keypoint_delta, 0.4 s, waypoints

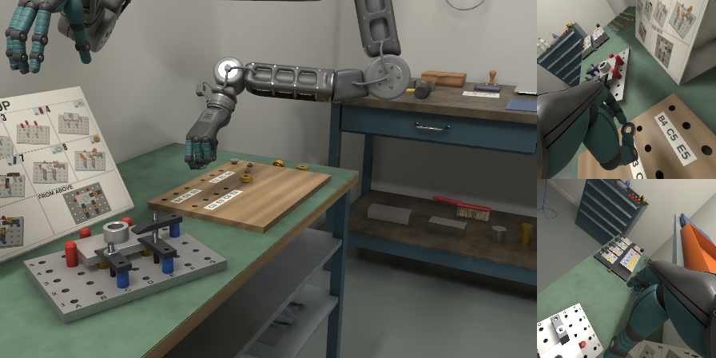R -317 101 850, 0 100 0, -38 0 -93, 96, tips 15 -12 123, 21 106 124, 4 106 125, -13 107 122. L -145 379 1184, 1 100 0, 45 0 89, 8, tips 17 -30 107, 18 -62 108, 6 -44 65, -10 -42 58. Base. Camera 471, 0 32 95, 100 -1 0

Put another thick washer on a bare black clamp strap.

R500500500 L460486358496501491504501506t500497498i500504498m500500500r500500500
